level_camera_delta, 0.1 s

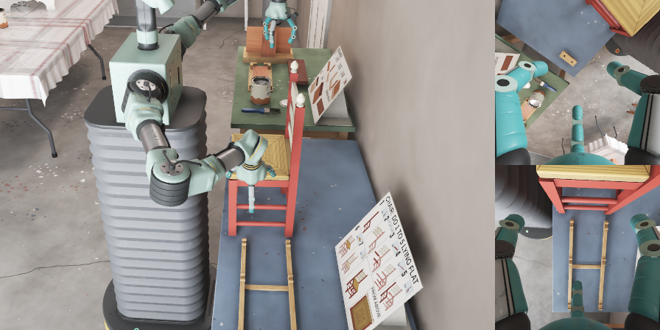R 35 919 1259, 3 89 45, 88 19 -43, 142, tips 0 -82 146, 71 41 146, -70 41 147. L 128 649 1837, 1 100 -1, -37 0 -93, 89, tips 0 52 146, 45 -26 146, -45 -26 147. Base. Camera 1244, 1 56 83, 100 -2 0

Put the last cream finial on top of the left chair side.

R500500501500500500500t500500500i500500500m500500500 L492502522501500500501t500500500i500500500m500500500 B500500500
